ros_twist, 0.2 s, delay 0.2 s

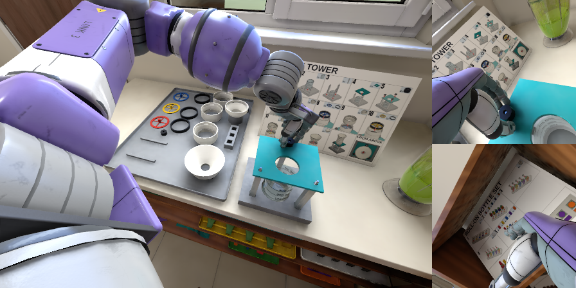R 264 -315 94, 98 21 0, 21 -98 0, 96, tips 15 -12 123, 21 106 124, 4 106 125, -13 107 122. L 518 185 165, -1 0 -100, -99 10 1, 29, tips 15 -25 124, 24 -68 125, 6 -69 125, -10 -41 65. Base. Head 50 46. Camera 148 61 500, 45 53 -72, 76 -65 0

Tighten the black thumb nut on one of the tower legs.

right_twist: {linear: {x: 0.000, y: 0.000, z: 0.000}, angular: {x: 0.00, y: 0.00, z: 0.00}}
right_gripper: {position: 0.096}
right_thumb: {thumb_x: 0.000, thumb_y: 0.000, thumb_z: 0.000}
right_index: {index_x: 0.000, index_y: 0.000, index_z: 0.000}
right_middle: {middle_x: 0.000, middle_y: 0.000, middle_z: 0.000}
right_ring: {ring_x: 0.000, ring_y: 0.000, ring_z: 0.000}
left_twist: {linear: {x: 0.002, y: 0.004, z: 0.004}, angular: {x: 0.04, y: 0.00, z: 2.03}}
left_gripper: {position: 0.029}
left_thumb: {thumb_x: 0.000, thumb_y: 0.000, thumb_z: 0.000}
left_index: {index_x: 0.000, index_y: 0.000, index_z: 0.000}
left_middle: {middle_x: 0.000, middle_y: 0.000, middle_z: 0.000}
left_ring: {ring_x: 0.000, ring_y: 0.000, ring_z: 0.000}
cmd_vel: {linear: {x: 0.000, y: 0.000}, angular: {z: 0.00}}
head: {pan: 0.00, tilt: 0.00}
